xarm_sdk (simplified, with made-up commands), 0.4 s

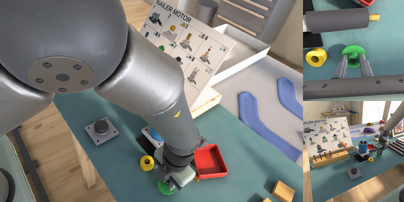R 454 -191 865, 0 0 -100, 0 -100 0, 25. Camera 200 -342 1474, 49 51 -71, 78 -62 9
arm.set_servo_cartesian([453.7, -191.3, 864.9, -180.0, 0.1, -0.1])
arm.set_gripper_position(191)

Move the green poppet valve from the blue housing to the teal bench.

arm.set_servo_cartesian([454.2, -190.6, 853.0, -180.0, 0.1, -0.1])
arm.set_gripper_position(0)
